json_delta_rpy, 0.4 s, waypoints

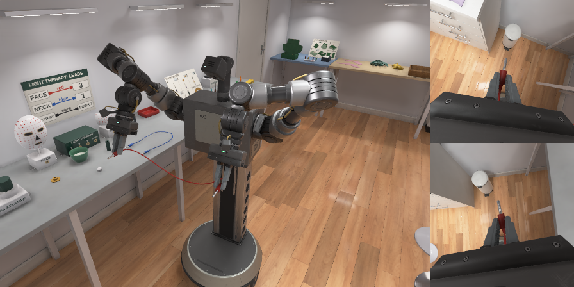R 525 -215 385, 47 0 -88, 1 -100 0, 13. L 523 217 382, 47 0 -88, 0 -100 0, 14. Base. Camera 1125 499 909, -78 -39 -49, -45 89 1

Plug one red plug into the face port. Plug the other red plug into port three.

{"right": {"position": {"x": 0.8, "y": -1.2, "z": -0.6}, "rotation": {"roll": 0.1, "pitch": 0.1, "yaw": 0.0}, "grip": 0.00}, "left": {"position": {"x": 1.6, "y": -2.1, "z": -0.3}, "rotation": {"roll": 0.1, "pitch": 0.1, "yaw": 0.0}, "grip": 0.00}, "base": {"forward": 20.4, "left": -1.0, "turn_left": -5.7}}
